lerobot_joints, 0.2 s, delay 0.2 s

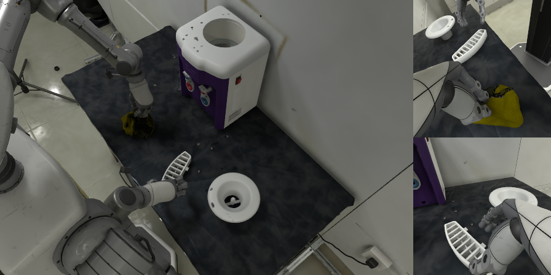R joints 5 23 -79 133 -43 -107 127, 355 -52 94, 43 39 -81, 67 -74 -1, 67, tips 12 9 134, 24 92 136, 7 92 135, -12 93 131. L joints 91 59 -117 115 116 -37 -48, 488 227 98, -13 27 -95, 19 95 24, 1, tips 16 -37 135, 26 -53 135, 9 -54 137, -11 -51 131. Torso joints 750. Base. Camera 100 -424 1088, 41 32 -85, 64 -77 1
{"right_j1.pos": 5.0, "right_j2.pos": 22.5, "right_j3.pos": -79.4, "right_j4.pos": 132.8, "right_j5.pos": -42.9, "right_j6.pos": -107.2, "right_j7.pos": 126.8, "right_grip.pos": 64, "right_thumb_x.pos": 11.8, "right_thumb_y.pos": 9.4, "right_thumb_z.pos": 134.0, "right_index_x.pos": 24.5, "right_index_y.pos": 92.4, "right_index_z.pos": 135.7, "right_middle_x.pos": 6.9, "right_middle_y.pos": 92.1, "right_middle_z.pos": 135.2, "right_ring_x.pos": -11.7, "right_ring_y.pos": 92.6, "right_ring_z.pos": 131.2, "left_j1.pos": 91.2, "left_j2.pos": 59.4, "left_j3.pos": -117.2, "left_j4.pos": 115.1, "left_j5.pos": 116.1, "left_j6.pos": -36.9, "left_j7.pos": -47.9, "left_grip.pos": 1, "left_thumb_x.pos": 16.2, "left_thumb_y.pos": -36.8, "left_thumb_z.pos": 135.1, "left_index_x.pos": 25.8, "left_index_y.pos": -53.0, "left_index_z.pos": 135.4, "left_middle_x.pos": 8.9, "left_middle_y.pos": -54.2, "left_middle_z.pos": 136.9, "left_ring_x.pos": -11.4, "left_ring_y.pos": -51.2, "left_ring_z.pos": 131.3, "t1.pos": 749.5, "forward.pos": 0.0, "left.pos": 0.0, "turn_left.pos": 0.0}

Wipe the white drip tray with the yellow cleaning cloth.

{"right_j1.pos": -10.7, "right_j2.pos": 5.1, "right_j3.pos": -70.1, "right_j4.pos": 122.6, "right_j5.pos": -61.9, "right_j6.pos": -110.5, "right_j7.pos": 125.5, "right_grip.pos": 64, "right_thumb_x.pos": 12.2, "right_thumb_y.pos": 9.1, "right_thumb_z.pos": 134.1, "right_index_x.pos": 24.7, "right_index_y.pos": 93.3, "right_index_z.pos": 135.7, "right_middle_x.pos": 6.9, "right_middle_y.pos": 92.2, "right_middle_z.pos": 135.3, "right_ring_x.pos": -11.6, "right_ring_y.pos": 92.2, "right_ring_z.pos": 131.2, "left_j1.pos": 91.1, "left_j2.pos": 59.3, "left_j3.pos": -117.1, "left_j4.pos": 114.9, "left_j5.pos": 116.3, "left_j6.pos": -37.2, "left_j7.pos": -48.2, "left_grip.pos": 0, "left_thumb_x.pos": 21.1, "left_thumb_y.pos": -75.4, "left_thumb_z.pos": 117.2, "left_index_x.pos": 18.6, "left_index_y.pos": -32.1, "left_index_z.pos": 124.6, "left_middle_x.pos": 5.5, "left_middle_y.pos": -41.4, "left_middle_z.pos": 129.8, "left_ring_x.pos": -11.3, "left_ring_y.pos": -50.9, "left_ring_z.pos": 131.7, "t1.pos": 749.9, "forward.pos": 0.0, "left.pos": 0.0, "turn_left.pos": 0.0}
